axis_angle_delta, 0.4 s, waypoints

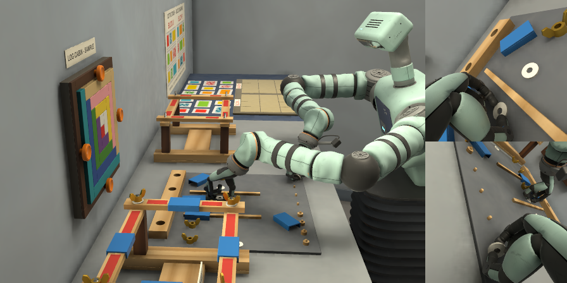R 428 135 6, 0 0 -100, 76 65 0, 0, tips 15 31 90, 16 42 91, 5 37 58. L 657 281 6, 1 0 -100, -99 16 -1, 10, tips 15 -23 90, 15 -54 92, 5 -38 54. Base. Camera 575 1534 625, 8 -94 -33, -100 -8 0

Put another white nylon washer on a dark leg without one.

right position: 0.0 0.0 0.3; rotation: 0.58 0.82 -0.01 0.1; gripper: 0.0; thumb: 0.1 0.4 -0.2; index: 0.0 -0.3 -0.1; middle: 0.0 0.0 -0.3
left position: 0.1 0.0 0.2; gripper: 0.0; thumb: 0.0 -0.3 -0.1; index: 0.1 0.4 -0.1; middle: 0.0 0.0 0.0
base: 0.0 0.0 0.0
